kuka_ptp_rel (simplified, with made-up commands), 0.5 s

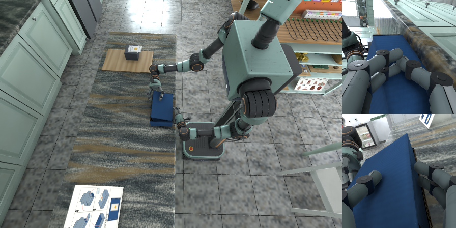R joints 23 3 52 82 -94 -3, 505 -39 988, -8 98 -18, 98 4 -21, 47, tips 0 -34 145, 12 28 146, -12 33 147. L joints -17 -3 95 70 -73 -97, 359 6 932, 23 -92 -33, -8 32 -94, 0, tips 0 5 145, 12 -3 146, -12 -3 146. Torso joints 871. Base. Camera 413 538 1910, -2 -45 -89, -100 -2 3

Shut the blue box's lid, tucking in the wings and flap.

R: PTP_REL {A1 1.31, A2 -2.22, A3 6.84, A4 -12.31, A5 1.14, A6 0.21}
R: GRIP(45.0)
R: SET_thumb({thumb_x 0.0, thumb_y -9.5, thumb_z 1.5})
R: SET_index({index_x 0.0, index_y 7.0, index_z 1.0})
R: SET_middle({middle_x 0.0, middle_y 7.0, middle_z 1.1})
L: PTP_REL {A1 -0.03, A2 -0.04, A3 0.04, A4 -0.05, A5 -0.01, A6 0.01}
